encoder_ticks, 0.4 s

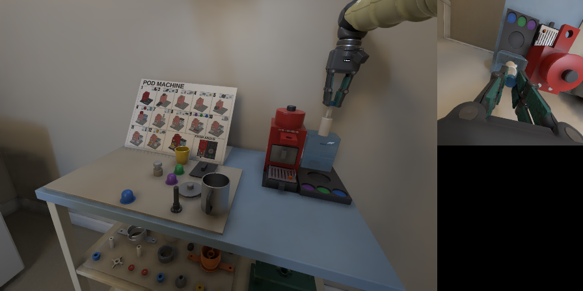R joints 111 30 60 36 -64 -94 5, 994 -459 260, 0 0 -100, 3 100 0, 19. Torso joints 548. Camera 280 -238 341, 91 18 -38, 22 -97 7
3310,2384,2730,2462,1322,984,2100,19,548

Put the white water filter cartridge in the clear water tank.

3283,2405,2708,2515,1330,1047,2121,8,548
